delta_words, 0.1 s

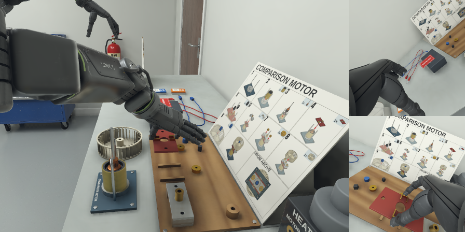R -7 291 536, -5 93 35, 99 1 11, 81, tips 16 2 105, 18 63 106, 4 129 86, -15 121 82, -32 105 69. L -262 97 953, 0 100 0, -99 0 -16, 81, tips 13 10 103, 18 -89 104, 3 -90 105, -11 -90 102, -24 -88 86. Base. Camera 1266, 1 40 92, 100 -4 0

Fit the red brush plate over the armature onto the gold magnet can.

R left 40 up 45 near 20 tipaway 0 close 14t500504501i500496499m500500501r500499500l500500501 L right 0 tipaway 0 B500500500
